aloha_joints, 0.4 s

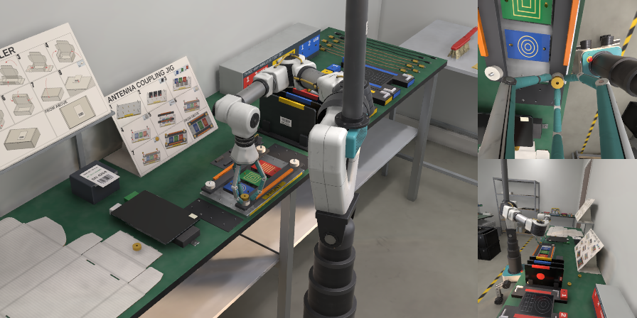R joints 77 48 -85 129 -103 91 119, 334 -111 50, 0 0 -100, -78 62 1, 31, tips 0 -22 199, 17 13 199, -20 11 200. Torso joints 337. Base. Camera -357 1533 1368, 33 -77 -55, -92 -39 0
[1.337, 0.830, -1.480, 2.244, -1.789, 1.596, 2.076, 0.18, 0.000, -0.022, 0.199, 0.017, 0.013, 0.199, -0.020, 0.011, 0.200, 0.337, 0.000, 0.000, 0.000]

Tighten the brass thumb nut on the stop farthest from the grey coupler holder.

[1.386, 0.826, -1.532, 2.246, -1.779, 1.568, 1.415, 0.19, 0.000, -0.023, 0.199, 0.020, 0.012, 0.199, -0.019, 0.011, 0.200, 0.337, 0.000, 0.000, 0.000]
